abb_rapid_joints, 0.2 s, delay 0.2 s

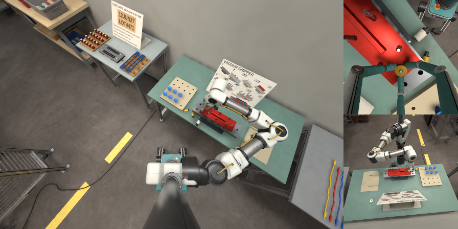R joints 95 64 -81 127 96 -97 -11, 487 -267 105, 0 0 -100, 26 96 0, 22, tips 0 -17 198, 16 7 199, -15 9 199. Torso joints 296. Base. Camera 102 -8 955, 36 1 -93, 1 -100 -1
MoveAbsJ [95.3,64.2,-81.4,127.3,95.9,-97.2,-11.1], vmax, fine, tool0;
g_MoveTo 21.9;
Set_thumb [0.0,-17.0,198.2];
Set_index [16.4,6.9,199.0];
Set_middle [-15.0,8.7,199.1];
Set_torso [296.3];
Set_base [0.0,0.0,0.0];

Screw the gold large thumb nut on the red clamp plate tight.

MoveAbsJ [95.2,63.5,-81.3,126.9,96.0,-97.3,3.3], vmax, fine, tool0;
g_MoveTo 7.0;
Set_thumb [0.0,-1.0,192.8];
Set_index [-8.8,-5.2,188.7];
Set_middle [9.9,-4.3,189.1];
Set_base [0.0,-0.2,0.0];
